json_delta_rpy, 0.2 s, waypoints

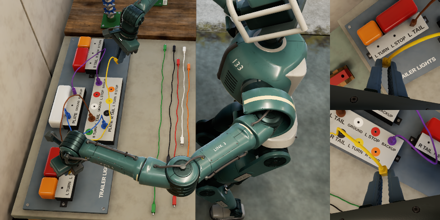R 536 -136 188, 33 11 -94, 64 -75 14, 12. L 641 339 177, 30 -7 -95, -70 -69 -17, 12. Base. Camera 314 802 1214, 2 -56 -83, -100 -5 0

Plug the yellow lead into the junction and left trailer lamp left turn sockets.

{"right": {"position": {"x": 22.2, "y": 86.1, "z": -21.2}, "rotation": {"roll": 11.9, "pitch": -6.5, "yaw": -6.7}, "grip": 0.00}, "left": {"position": {"x": 31.8, "y": 11.4, "z": -15.8}, "rotation": {"roll": -13.4, "pitch": -5.8, "yaw": 8.7}, "grip": 0.00}, "base": {"forward": -0.7, "left": -0.1, "turn_left": 0.0}}
